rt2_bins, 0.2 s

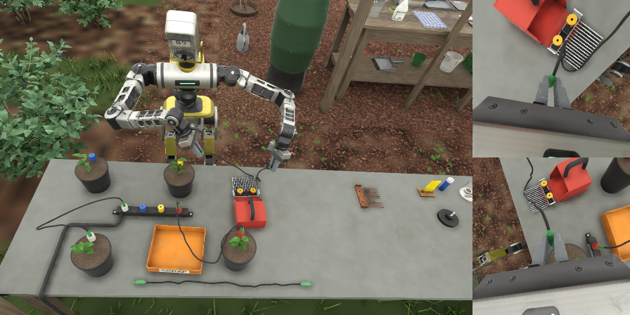R 475 48 251, 17 47 -87, 97 -22 7, 12. L 488 395 142, 26 -20 -94, -90 -39 -17, 12. Base. Camera 1372 25 1295, -63 13 -76, 10 99 9

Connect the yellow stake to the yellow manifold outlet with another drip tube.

0 146 116 143 156 124 123 254 129 89 139 104 120 141 255 128 128 128
